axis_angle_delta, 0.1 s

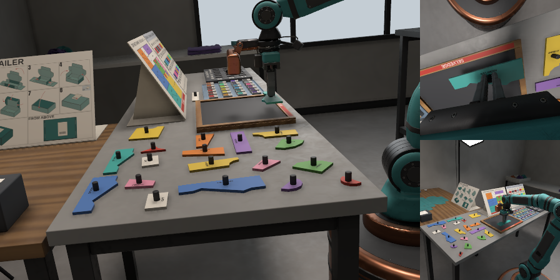R 461 -5 83, 0 1 -100, -18 98 1, 11. Camera 378 1248 331, 21 -93 -30, -98 -19 -9

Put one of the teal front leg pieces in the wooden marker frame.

position: -1.0 -0.6 -1.2; rotation: -0.72 0.70 0.03 0.4; gripper: 0.0
